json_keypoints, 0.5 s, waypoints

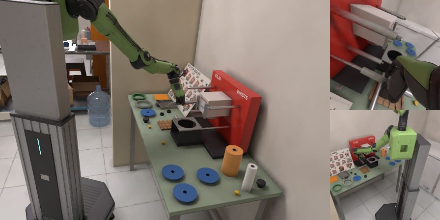R 416 -563 144, 23 -13 -97, -86 -48 -14, 7, tips 18 32 106, 18 62 108, 6 45 63, -10 43 55. Base. Camera -953 -747 775, 88 18 -44, 24 -97 8
{"arm": {"points": [388.9, -547.7, 259.7, 427.7, -557.0, 145.7, 404.6, -569.9, 142.1], "thumb": [17.9, 31.8, 106.4], "index": [17.8, 61.6, 108.1], "middle": [6.4, 45.4, 62.9], "ring": [-10.1, 43.4, 55.5]}, "base": [0.0, 0.0, 0.000]}

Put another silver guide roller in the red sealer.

{"arm": {"points": [388.8, -547.8, 259.3, 431.3, -554.6, 145.9, 400.8, -571.7, 141.0], "thumb": [17.3, 25.3, 106.4], "index": [17.3, 67.6, 107.6], "middle": [6.4, 44.9, 65.4], "ring": [-10.1, 42.4, 57.4]}}
